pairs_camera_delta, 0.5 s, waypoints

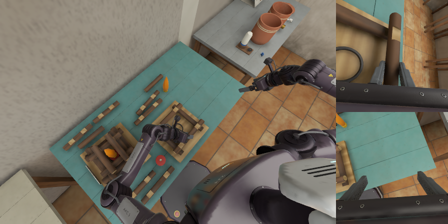R 436 -144 844, -32 4 94, 82 -49 30, 110. L 123 137 919, 68 16 71, 65 32 -69, 30. Base. Camera 964, 5 -39 -92

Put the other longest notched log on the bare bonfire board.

R: position x=+0 y=+0 z=+0 | L: position x=+0 y=+6 z=+11 rotation rx=+0.4 ry=-0.4 rz=+0.2 grip=-30 | base forward=+0 left=+0 turn_left=+0.0
